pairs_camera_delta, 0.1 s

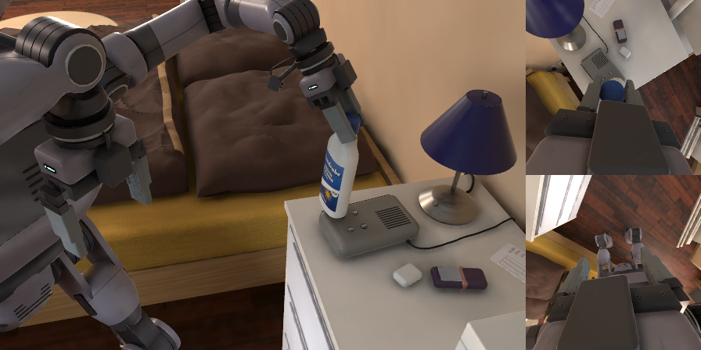R -185 51 571, 0 77 64, -55 53 -64, 94. L 157 -83 838, 50 81 32, -47 56 -68, 43. Camera 734, 0 -77 -64

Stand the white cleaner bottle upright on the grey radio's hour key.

R: position x=-1 y=+0 z=+0 | L: position x=-1 y=+8 z=+6 rotation rx=-0.7 ry=+1.2 rz=-1.4 grip=-9
